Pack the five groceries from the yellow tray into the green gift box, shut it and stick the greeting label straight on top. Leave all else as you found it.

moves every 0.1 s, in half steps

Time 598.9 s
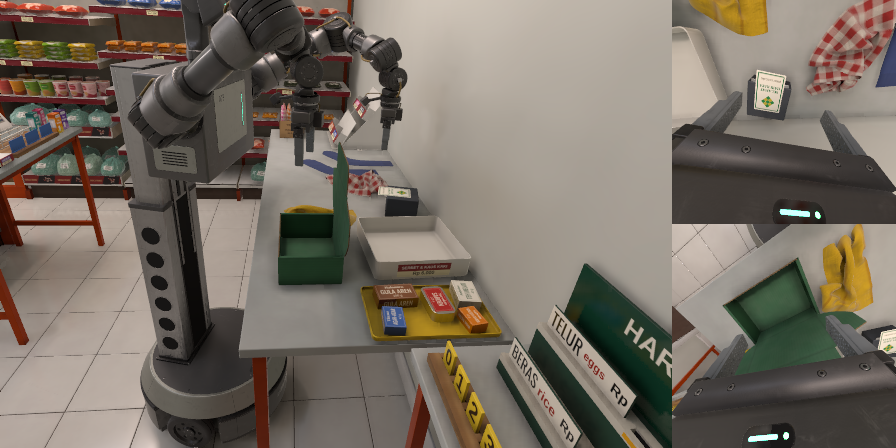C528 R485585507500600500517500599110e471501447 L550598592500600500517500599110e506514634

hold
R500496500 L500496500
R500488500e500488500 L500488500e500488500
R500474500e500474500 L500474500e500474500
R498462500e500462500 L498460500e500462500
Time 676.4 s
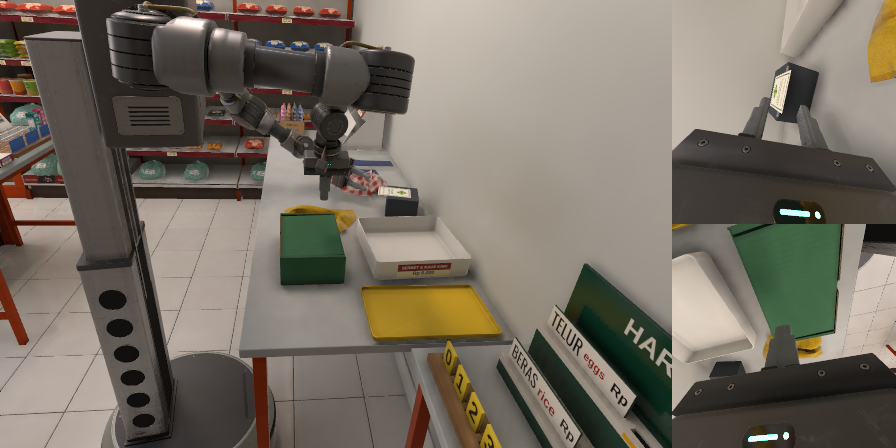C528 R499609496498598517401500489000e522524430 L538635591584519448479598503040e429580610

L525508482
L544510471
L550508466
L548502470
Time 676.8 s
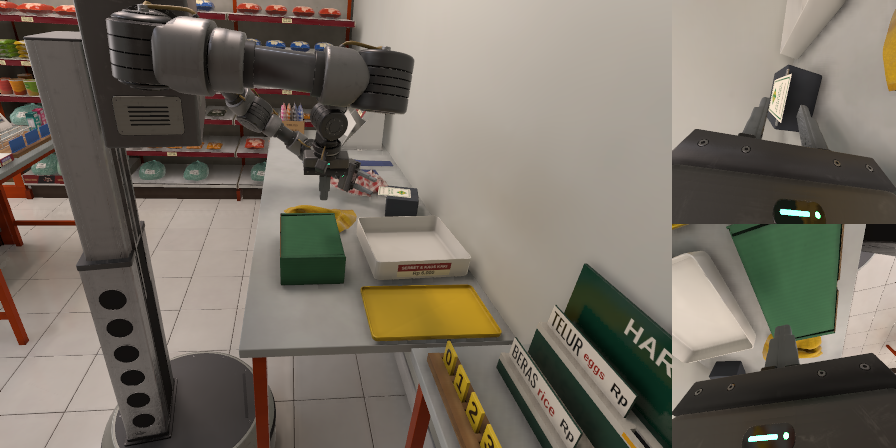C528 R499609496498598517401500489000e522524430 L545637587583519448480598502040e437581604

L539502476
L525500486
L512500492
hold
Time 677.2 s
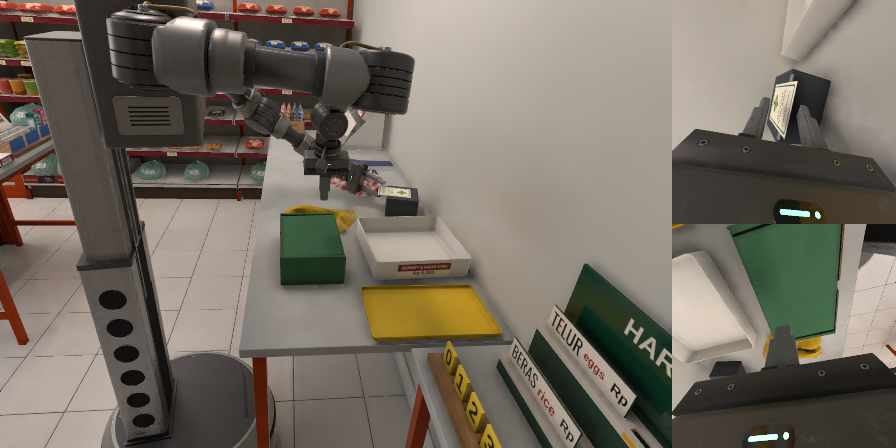C528 R499609496498598517401500489000e522524430 L550637583584519448480598503040e443580599

hold
L500500500500500500460
hold
hold
hold
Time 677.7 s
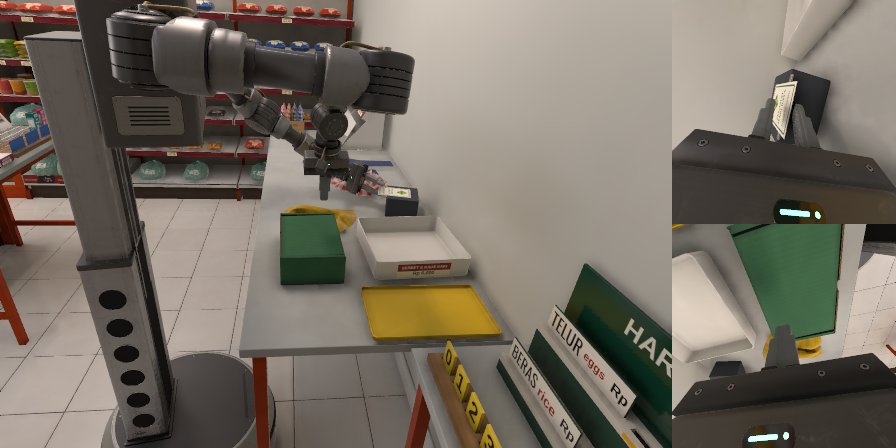C528 R499609496498598517401500489000e522524430 L550637583584519448479598503019e443580599

hold
hold
hold
hold
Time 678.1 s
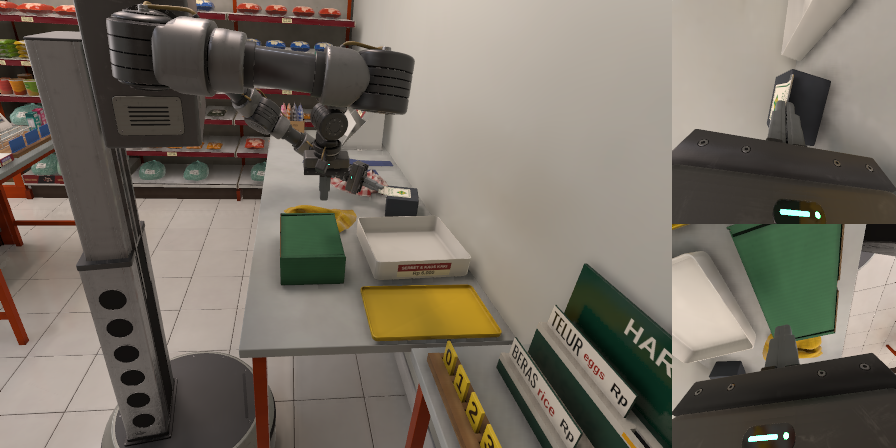C528 R499609496498598517401500489000e522524430 L550637583584519448480598503000e443580599

L498490500
L496472499500500498500
L492456501499500496500
L483448503499500496500e457488547
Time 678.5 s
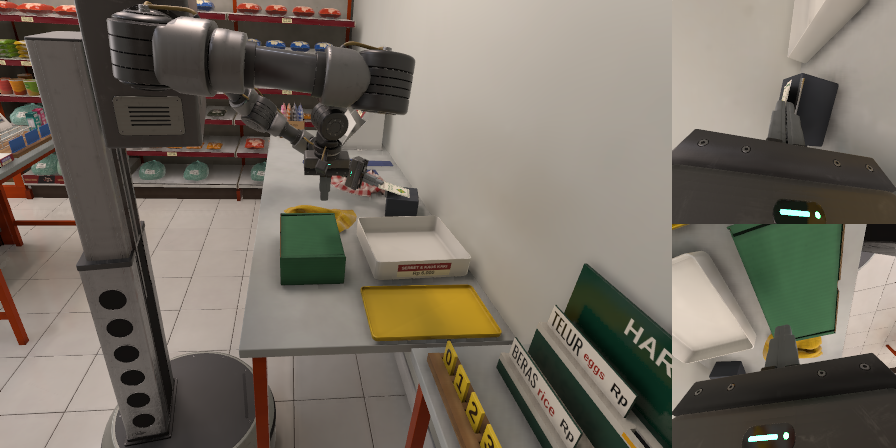C528 R499609496498598517401500489000e522524430 L550631583584517449481598502000e439580603

L477444506499500494500e453484549
L469448505499500494500
L471462503
L484480501
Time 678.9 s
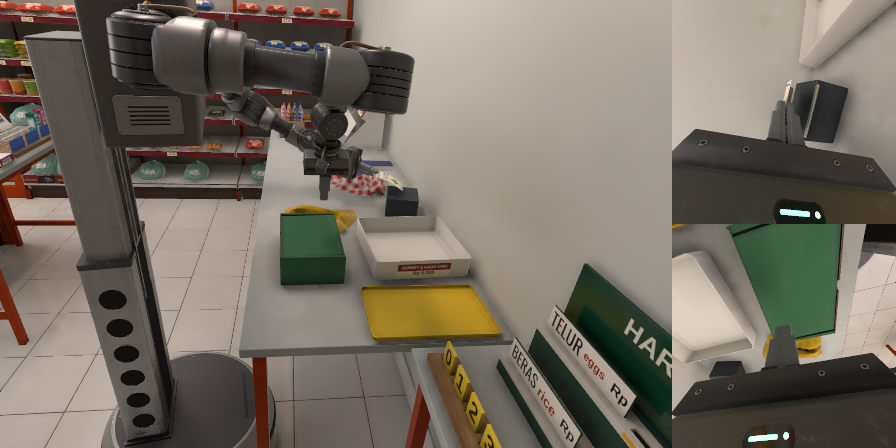C528 R499609496498598517401500489000e522524430 L544622584584515449484599502000e430577612

hold
L502498500
hold
hold
